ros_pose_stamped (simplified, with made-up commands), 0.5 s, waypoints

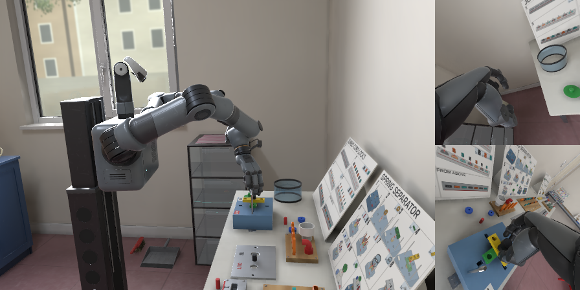R 521 -41 118, 0 -2 -100, 35 -94 1, 33, tips 16 22 124, 26 72 125, 6 71 125, -13 40 67. L 461 332 214, 1 1 -100, -96 -28 -1, 23, tips 18 -19 108, 26 -73 109, 6 -44 75, -13 -40 66. Base. Camera 479 -1294 573, -7 97 -22, 100 6 -5
right_pose: {position: {x: 0.5212, y: -0.0405, z: 0.1183}, orientation: {x: 0.984, y: 0.178, z: -0.004, w: 0.008}}
right_gripper: {position: 0.0331}
right_thumb: {thumb_x: 0.0162, thumb_y: 0.0218, thumb_z: 0.1237}
right_index: {index_x: 0.0258, index_y: 0.0717, index_z: 0.1248}
right_middle: {middle_x: 0.0056, middle_y: 0.0711, middle_z: 0.1249}
right_ring: {ring_x: -0.0131, ring_y: 0.0400, ring_z: 0.0666}
left_pose: {position: {x: 0.4615, y: 0.3319, z: 0.2139}, orientation: {x: -0.800, y: 0.600, z: -0.002, w: 0.005}}
left_gripper: {position: 0.0225}
left_thumb: {thumb_x: 0.0176, thumb_y: -0.0194, thumb_z: 0.1075}
left_index: {index_x: 0.0264, index_y: -0.0733, index_z: 0.1092}
left_middle: {middle_x: 0.0056, middle_y: -0.0436, middle_z: 0.0747}
left_ring: {ring_x: -0.0131, ring_y: -0.0403, ring_z: 0.0663}
base: {forward: 0.0000, left: 0.0000, turn_left: 0.000}

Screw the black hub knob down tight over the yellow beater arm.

right_pose: {position: {x: 0.5202, y: -0.0398, z: 0.1190}, orientation: {x: 0.767, y: 0.642, z: -0.003, w: 0.005}}
right_gripper: {position: 0.0330}
right_thumb: {thumb_x: 0.0162, thumb_y: 0.0219, thumb_z: 0.1237}
right_index: {index_x: 0.0262, index_y: 0.0719, index_z: 0.1248}
right_middle: {middle_x: 0.0056, middle_y: 0.0704, middle_z: 0.1249}
right_ring: {ring_x: -0.0131, ring_y: 0.0400, ring_z: 0.0667}
left_pose: {position: {x: 0.4614, y: 0.3319, z: 0.2141}, orientation: {x: -0.800, y: 0.600, z: -0.002, w: 0.005}}
left_gripper: {position: 0.0228}
left_thumb: {thumb_x: 0.0175, thumb_y: -0.0194, thumb_z: 0.1076}
left_index: {index_x: 0.0266, index_y: -0.0735, index_z: 0.1091}
left_middle: {middle_x: 0.0056, middle_y: -0.0437, middle_z: 0.0742}
left_ring: {ring_x: -0.0132, ring_y: -0.0403, ring_z: 0.0664}
